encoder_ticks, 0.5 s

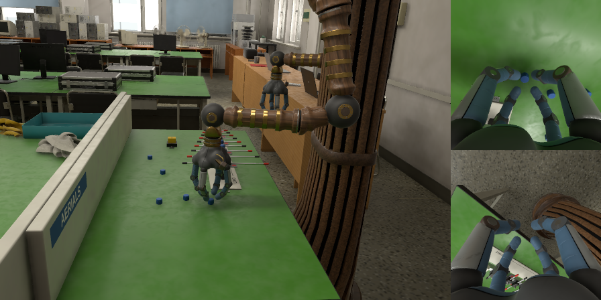R joints -7 -53 40 132 31 -87 -119, 123 -480 164, 0 0 -100, -13 99 0, 39, tips 0 -29 179, 29 0 179, 0 29 179, -29 0 179. L joints -35 -21 32 108 11 -90 -108, 403 305 41, 0 0 -100, 38 92 0, 39, tips 0 30 178, 29 0 178, 0 -29 179, -29 0 179. Torso joints 636. Base. Camera 339 1572 624, 1 -95 -31, -100 -3 4
1966,1445,2506,3555,2400,1053,697,39,0,-29,179,29,0,179,0,29,179,-29,0,179,1647,1812,2415,3275,2172,1026,822,39,0,30,178,29,0,178,0,-29,179,-29,0,179,636,0,0,2048

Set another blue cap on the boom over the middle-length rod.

1966,1445,2506,3555,2400,1053,697,39,0,-30,179,30,0,179,0,29,179,-29,0,179,1646,1813,2408,3246,2169,1054,825,16,0,18,178,17,0,178,0,-16,179,-17,0,179,636,0,0,2048
